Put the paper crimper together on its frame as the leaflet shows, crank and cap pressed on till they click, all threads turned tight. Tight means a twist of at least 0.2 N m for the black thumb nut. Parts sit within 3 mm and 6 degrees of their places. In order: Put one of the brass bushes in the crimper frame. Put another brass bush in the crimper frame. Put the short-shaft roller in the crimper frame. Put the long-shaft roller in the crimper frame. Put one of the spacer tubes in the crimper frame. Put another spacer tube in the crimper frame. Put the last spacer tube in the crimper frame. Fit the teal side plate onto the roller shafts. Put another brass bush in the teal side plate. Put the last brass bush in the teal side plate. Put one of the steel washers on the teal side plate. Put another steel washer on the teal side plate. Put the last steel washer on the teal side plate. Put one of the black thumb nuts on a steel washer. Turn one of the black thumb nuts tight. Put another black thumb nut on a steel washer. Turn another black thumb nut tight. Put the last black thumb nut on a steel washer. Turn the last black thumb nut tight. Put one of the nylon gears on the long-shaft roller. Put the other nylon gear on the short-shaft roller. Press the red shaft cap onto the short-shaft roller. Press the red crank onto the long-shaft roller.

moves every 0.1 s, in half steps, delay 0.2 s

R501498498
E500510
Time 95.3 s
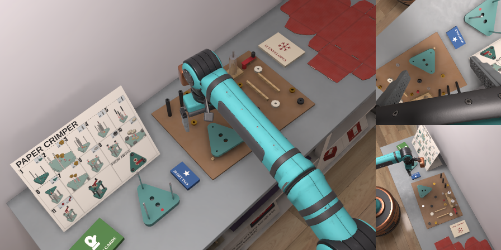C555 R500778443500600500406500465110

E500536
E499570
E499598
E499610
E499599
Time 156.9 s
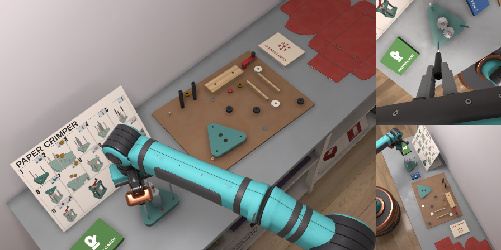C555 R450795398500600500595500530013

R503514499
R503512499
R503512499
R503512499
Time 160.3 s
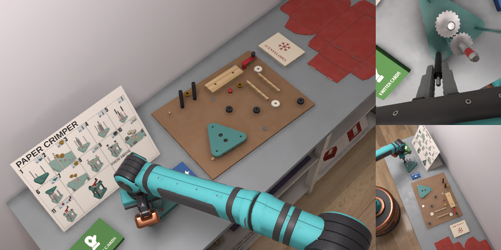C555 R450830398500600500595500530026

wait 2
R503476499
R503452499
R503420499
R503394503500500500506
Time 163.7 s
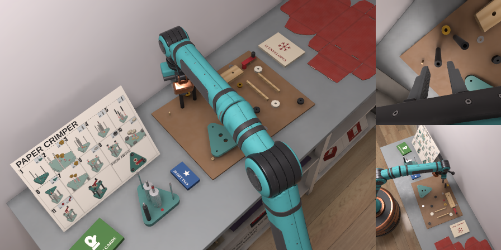C555 R476823513500600500597500524032

R500512500
R500526500
R500542500
R500546498
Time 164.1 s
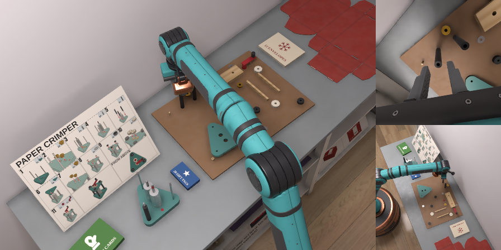C555 R476825513500600500597500524032

R502540499
R502530499
hold
hold
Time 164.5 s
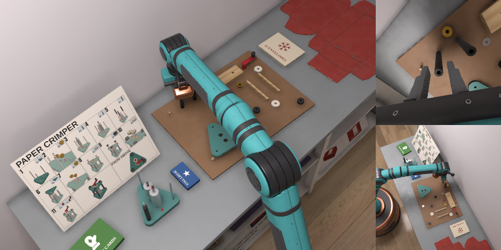C555 R476831513500600500597500524032

hold
R500498498500500500468
hold
hold
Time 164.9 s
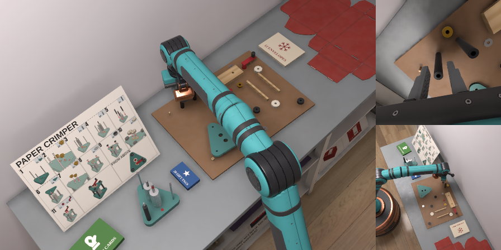C555 R476832513500600500597500524017

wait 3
R502478499
R502454499
R503420497
R502394490
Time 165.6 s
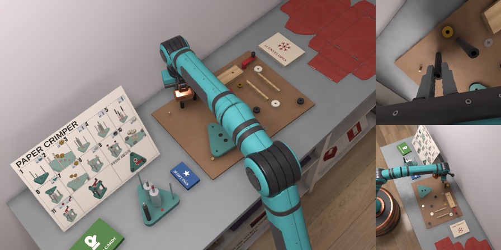C555 R476832513500600500597500524013

R500372473
R498364450
R496372417
R494390387
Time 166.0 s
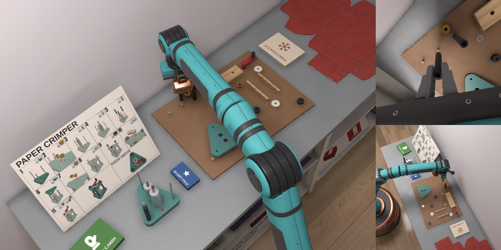C555 R476815511500600500597500524013

R494416365
R494440348500502500500
R492462339
R490476335
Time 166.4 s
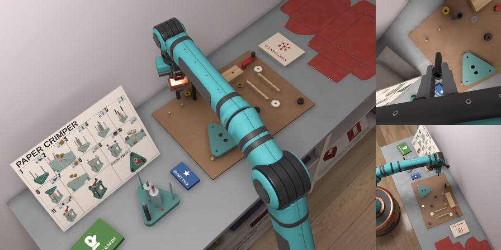C555 R474798494500600500597500524013

R491482336
R491486336
R491486334498502501500
R491486334
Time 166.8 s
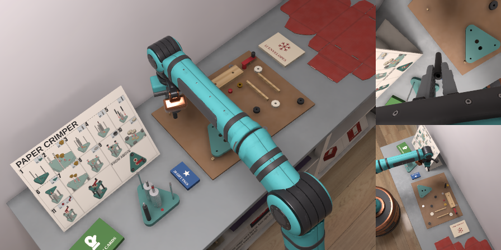C555 R472794465500600501597500523013

R493486334
R492488336498502500500
R493488347
R494490361
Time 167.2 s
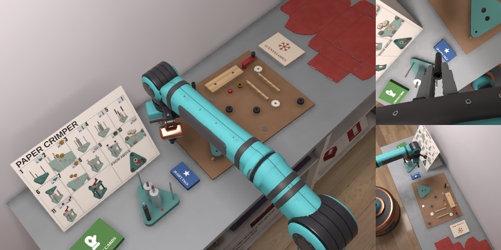C555 R471793442500600501598500522013

R496490387
R497492411
R498494444
R500496471
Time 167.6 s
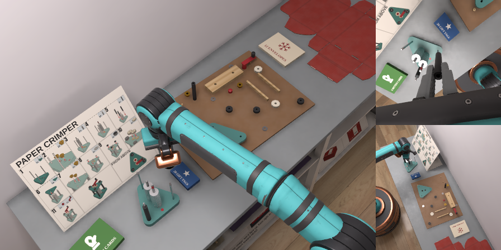C555 R470791419500600500598500521013

hold
hold
hold
hold
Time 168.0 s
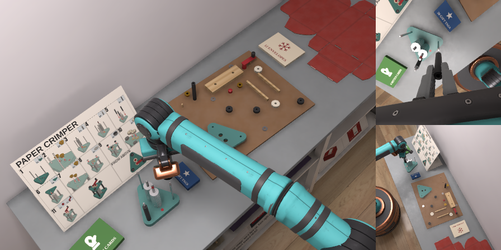C555 R469791415500600500598500521013

R502502498
R502506498
R502510500
R502512500
R502514500
R502514498
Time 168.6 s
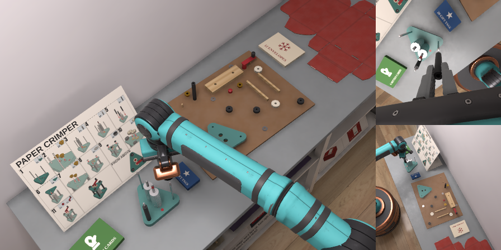C555 R469793416500600500598500521013

R502514498
R502512498
R502512498
R502512498
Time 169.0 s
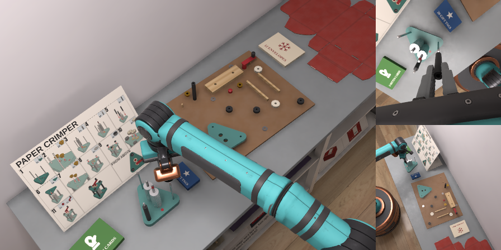C555 R469796416500600500598500521013

R502514498
R502514498
R502514498
R502512498
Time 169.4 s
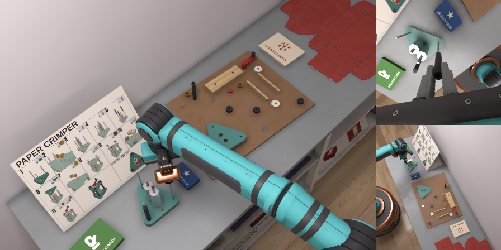C555 R469798416500600500598500521013

R502512498
R502512498
R502512498
R502512498
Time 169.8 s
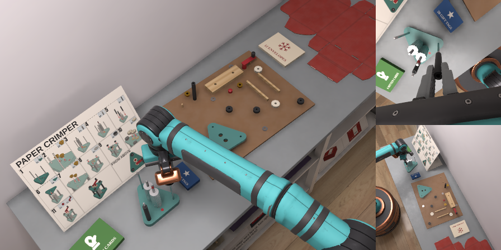C555 R469801416500600500598500521013

R502512498
hold
hold
hold
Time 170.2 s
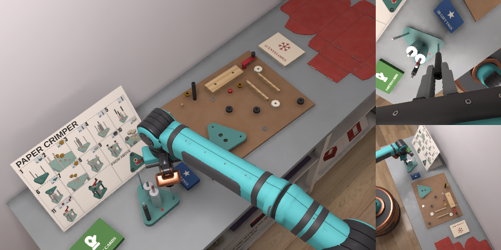C555 R469803416500600500598500521013

R502514498
R502530498
R502554498
R502572498
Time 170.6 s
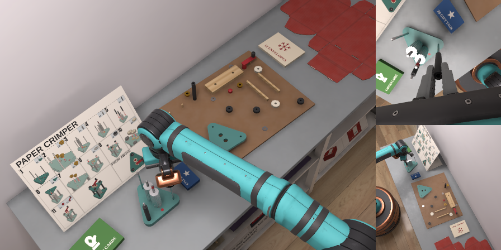C555 R469804416500600500598500521013

R502592500
R502590498
R502584498
R502576498
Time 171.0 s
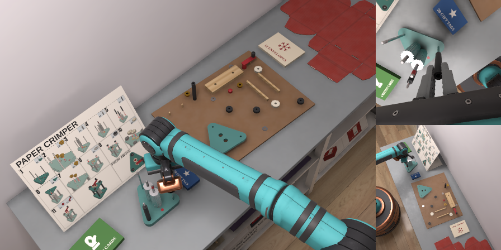C555 R469815416500600500598500521013

R502560498
R502544498
R502524498
hold
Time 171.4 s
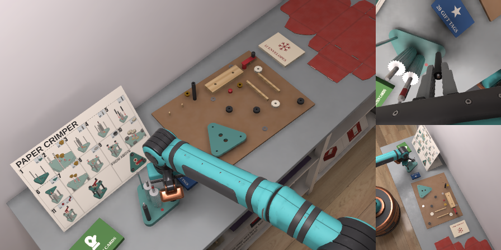C555 R469828416500600500598500521013

hold
hold
hold
R502498498500500500513
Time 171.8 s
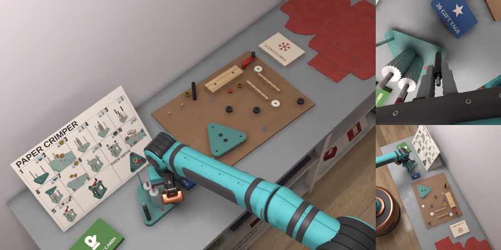C555 R469830416500600500598500521013

hold
hold
hold
hold
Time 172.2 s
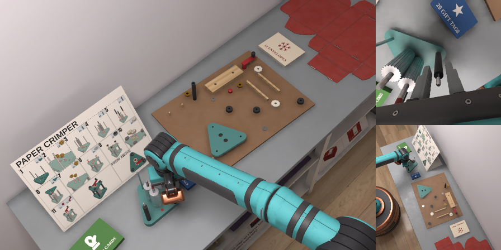C555 R469830416500600500598500521026

hold
R500476500
R502454500
R502420500
R503396503502500500506
R506376522
R510370547
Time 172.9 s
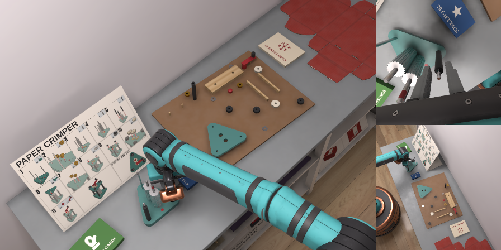C555 R469823416500600500598500521028

R518390586
R523420620
R526458645
R530488656
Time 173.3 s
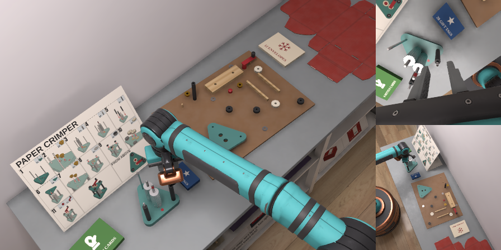C555 R471804424500600500598500521032

R531510660
R531522660
R531528660
R531530660
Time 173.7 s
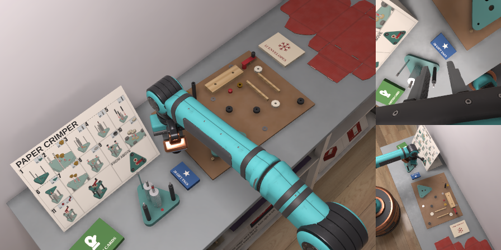C555 R475802448500600500598500521032

R531532660
R531532660
R531532660
R531534660
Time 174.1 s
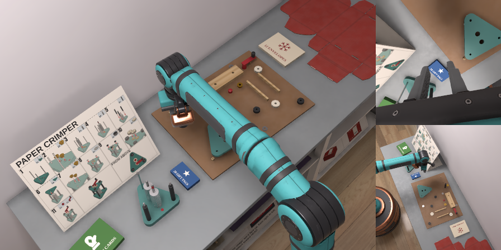C555 R480807477500600500598500521032

R531536660
R530538656
R528542645
R525546628
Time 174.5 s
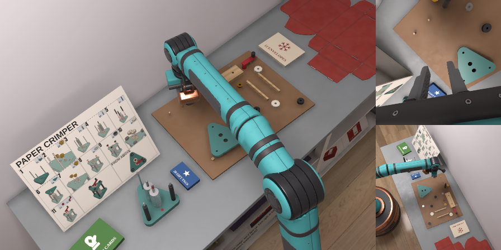C555 R483812499500600500598500521032

R520548596
R514546567
R508532537
hold
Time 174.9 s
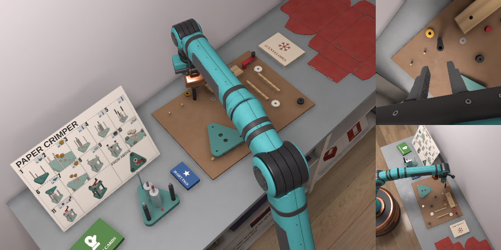C555 R487819519500600500598500521032

hold
hold
hold
R500512498
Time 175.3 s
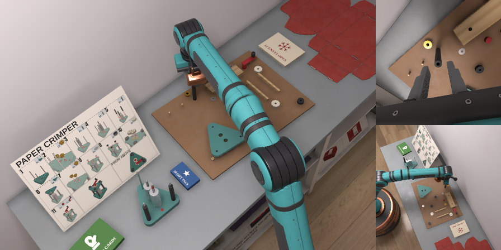C555 R488823522500600500598500521032

R500528500
R500542500
R500546500
R500540498
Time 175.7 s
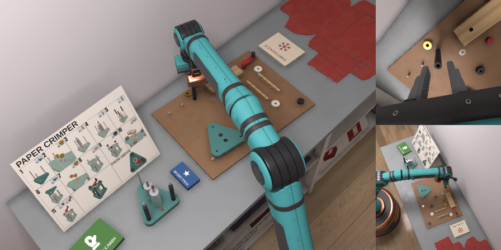C555 R488826522500600500598500521032

R500530498
hold
R502508498
hold
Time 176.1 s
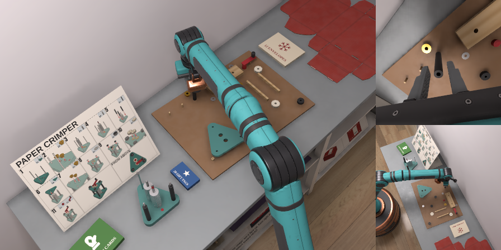C555 R487832522500600500598500521032

hold
hold
R500496498500500500468
hold
hold
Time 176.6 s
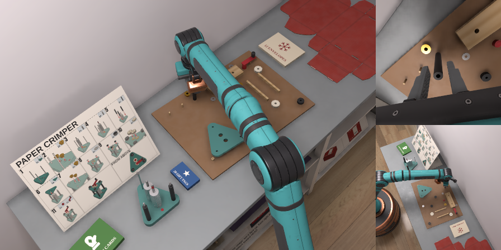C555 R488833522500600500598500521019

hold
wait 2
R502476498
R500450498
R501412496
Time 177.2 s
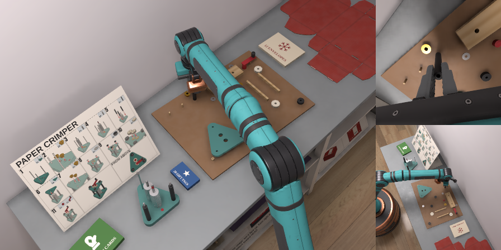C555 R487832522500600500598500521013

R496384489
R488364469500502500500
R475358444
R460372410500504500500
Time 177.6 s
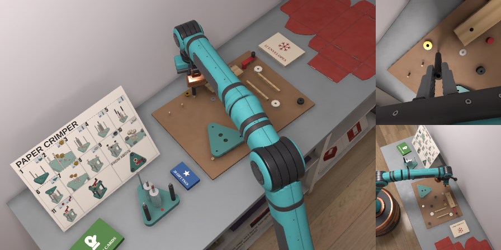C555 R487819522500600500598500521013

R447394381500504500500
R439426361500506502500
R434450348498506502500
R430468344498506502500
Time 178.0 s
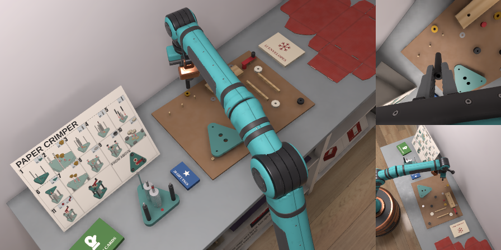C555 R481800508500600501598499519013

R429480341498506500500
R428486340500506500500
R429488339500506500500
R430488338500506502500
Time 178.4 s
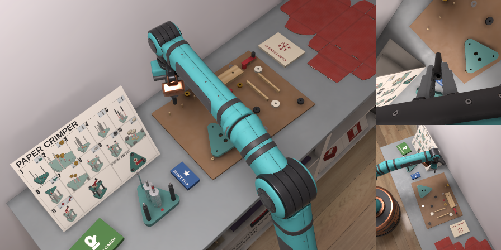C555 R468795480501600501599499515013

R430488338498506502500
R429488339498506502500
R429488342498506502500
R433488349
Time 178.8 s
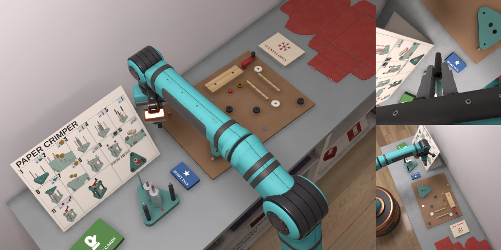C555 R458793458500600501599499512013

R441490363498504502500
R451490386
R462494412
R477496444
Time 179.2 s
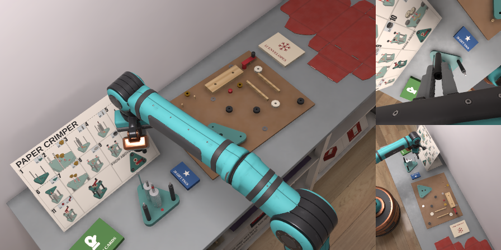C555 R447792434500600501600500509013

hold
hold
R500496496500502500500
hold
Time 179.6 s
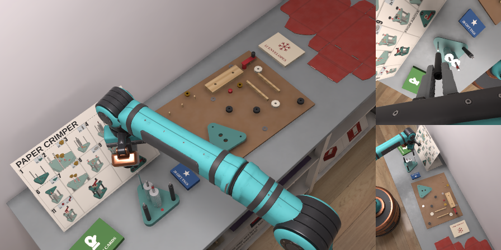C555 R443791425500600500600500509013

hold
hold
R504500500
R504504502
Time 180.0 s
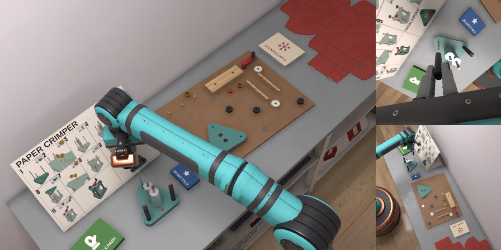C555 R443791425500600500600500508013

R504508502
R502510502
R502512502
R502512500
